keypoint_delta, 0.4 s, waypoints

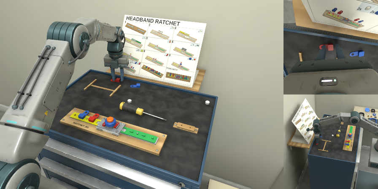R -120 521 897, 1 100 0, 99 -1 -14, 32. Base. Camera 538, 0 57 82, 100 0 0

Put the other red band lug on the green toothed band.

R500500500531499496468500505 B500500500
